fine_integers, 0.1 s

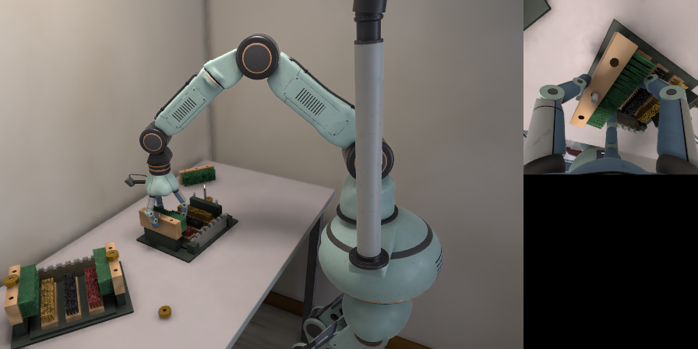R 496 207 95, 0 -1 -100, -7 -100 1, 70, tips 0 -40 149, 37 24 148, -37 24 148. Base. Camera -184 966 714, 39 -81 -44, -90 -44 2
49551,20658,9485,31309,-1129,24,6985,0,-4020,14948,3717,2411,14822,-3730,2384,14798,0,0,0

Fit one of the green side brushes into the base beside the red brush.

49543,20660,9064,31327,-1143,49,5512,0,-2566,14665,2917,1458,14678,-2991,1451,14661,-4,5,0
